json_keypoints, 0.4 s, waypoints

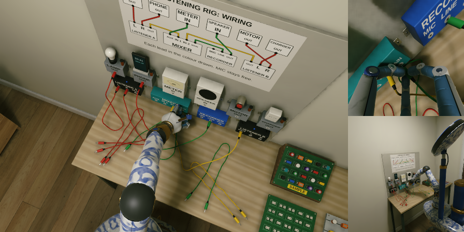R 664 52 108, 74 -10 -67, -67 -27 -70, 8, tips 0 -11 132, 11 6 133, -11 6 133. Base. Camera 199 -92 1282, 35 13 -93, 38 -92 1
{"arm": {"points": [574.8, 64.7, 188.3, 673.0, 56.1, 118.4, 654.1, 48.5, 98.5], "thumb": [0.0, -11.0, 132.1], "index": [11.5, 6.2, 133.5], "middle": [-11.3, 5.7, 133.4]}, "base": [0.0, 0.0, 0.000]}

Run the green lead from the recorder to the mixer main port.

{"arm": {"points": [576.8, 65.5, 189.2, 672.2, 55.7, 116.4, 658.9, 50.4, 102.5], "thumb": [0.0, -10.9, 132.5], "index": [-4.5, 2.1, 122.5], "middle": [3.8, 3.8, 122.4]}, "base": [0.1, 0.0, 0.000]}
